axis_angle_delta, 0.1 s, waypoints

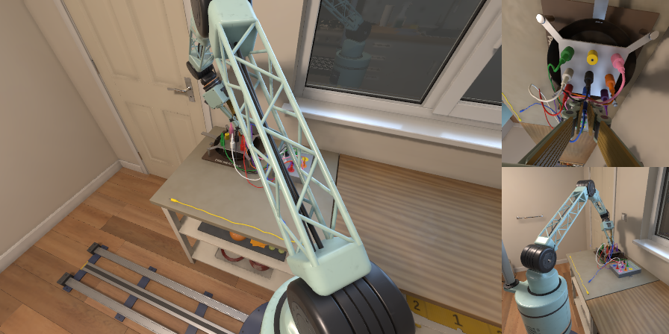R 814 -277 954, -47 -34 -82, 60 -80 -1, 10. Base. Camera 48 166 1560, 60 -38 -71, -54 -84 0

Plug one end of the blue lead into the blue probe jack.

position: 0.0 0.1 -1.1; rotation: 0.80 0.57 -0.20 0.1; gripper: 0.0
base: 0.0 0.0 0.0
